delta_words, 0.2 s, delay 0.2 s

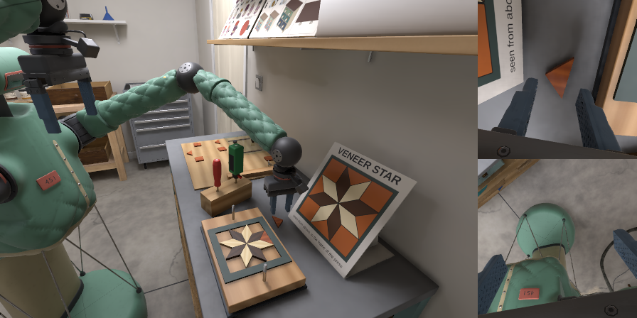R -344 143 470, 0 100 0, -2 0 -100, 110. L 139 494 605, 0 100 0, -97 0 -23, 41. Camera 553, 0 45 89, 100 0 0

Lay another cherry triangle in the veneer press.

R right 0 tipaway 0 L down 26 away 1 cw 1
